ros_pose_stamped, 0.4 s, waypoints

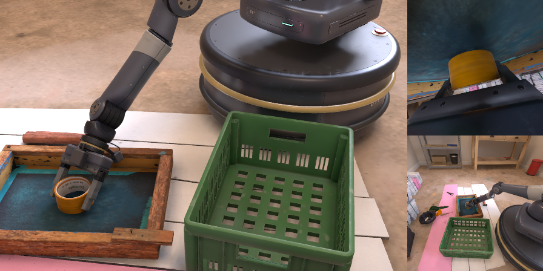R 762 -54 39, 72 27 -64, -34 94 0, 86. Camera 1054 729 769, -55 -60 -58, -74 68 0
pose: {position: {x: 0.7617, y: -0.0537, z: 0.0386}, orientation: {x: -0.157, y: 0.892, z: 0.076, w: 0.416}}
gripper: {position: 0.0864}

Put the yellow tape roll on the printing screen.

pose: {position: {x: 0.7614, y: -0.0546, z: 0.0372}, orientation: {x: -0.158, y: 0.892, z: 0.076, w: 0.416}}
gripper: {position: 0.0810}
